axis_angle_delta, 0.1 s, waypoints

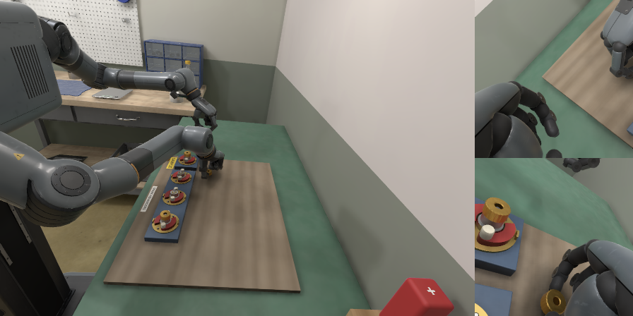R 531 192 21, 1 2 -100, 43 90 2, 10, tips 17 27 108, 25 64 109, 6 44 68, -13 40 60. L 499 387 108, 0 0 -100, -96 29 0, 5, tips 17 -31 107, 25 -62 109, 6 -43 74, -13 -40 67. Base. Camera 558 -513 512, 8 86 -51, 99 -4 10

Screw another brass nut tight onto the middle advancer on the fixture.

right position: -2.4 -3.8 3.9; rotation: 0.00 0.01 1.00 24.8; gripper: 0.0; thumb: 0.1 0.3 -0.1; index: 0.0 -0.5 -0.2; middle: 0.0 0.0 -0.3; ring: 0.0 0.0 0.0
left position: 0.0 -0.1 0.0; rotation: -0.38 -0.63 0.68 0.1; gripper: 0.5; thumb: 0.0 0.0 0.0; index: 0.0 0.0 0.0; middle: 0.0 0.0 0.0; ring: 0.0 0.0 -0.1
base: 0.0 0.0 0.0
